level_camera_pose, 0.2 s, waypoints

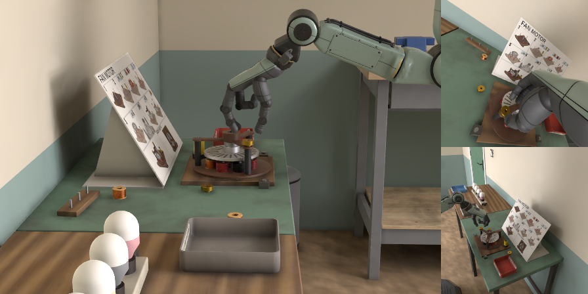R 60 374 1682, 0 100 1, -94 -1 35, 37, tips 19 28 149, 30 84 150, 8 84 150, -13 48 80. Base. Camera 511, 0 25 97, 100 1 0
R515593671500600501406499535037t500500500i500500500m500500500r500500500 B500500500

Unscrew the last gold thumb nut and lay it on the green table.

R515598669500600500406500535037i500500501
